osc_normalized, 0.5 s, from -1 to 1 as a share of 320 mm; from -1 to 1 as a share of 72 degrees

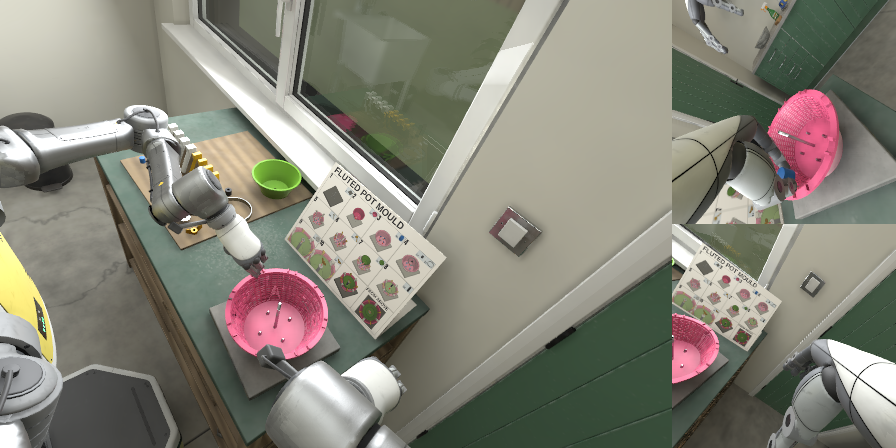R 450 -461 333, 0 0 -100, 100 0 0, 104, tips 9 -10 133, 25 112 135, 6 113 135, -11 113 131. L 519 -76 159, 36 1 -93, -12 99 -4, 2, tips 16 -38 134, 17 -64 135, 7 -49 68, -11 -47 60. Base. Camera 237 -513 867, 55 46 -70, 77 -60 22

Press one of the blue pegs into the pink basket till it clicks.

[-0.001, -0.001, 0.000, 0.000, 0.000, 0.000, -1.00, 0.000, 0.000, 0.000, 0.000, 0.000, 0.000, 0.000, 0.000, 0.000, 0.000, 0.000, 0.000, 0.129, 0.265, -0.080, 0.005, 0.011, 0.125, 1.00, -0.003, 0.010, 0.005, 0.000, -0.012, 0.006, 0.000, 0.000, -0.004, 0.000, 0.000, 0.000, 0.000, 0.000, 0.000]
